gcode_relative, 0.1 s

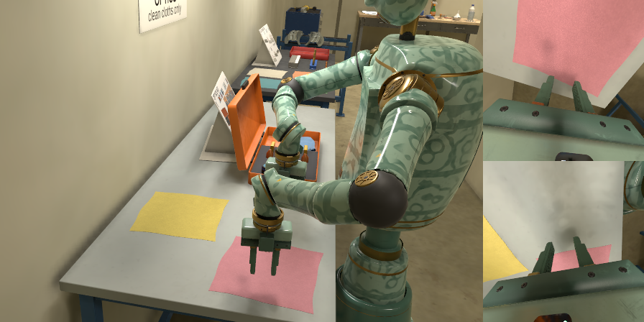R 300 45 99, -1 0 -100, -100 6 1, 38. L 311 345 74, 0 0 -100, -99 -14 0, 37. Base. Camera 225 1215 726, 16 -90 -40, -98 -19 5

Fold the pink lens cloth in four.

T1 G91 G1 X-0.8 Y20.2 Z-3.1 A0.0 B-0.2 C-0.3 S38.3
T2 G91 G1 X-0.4 Y-0.4 Z-3.3 A0.0 B0.0 C-1.2 S37.0
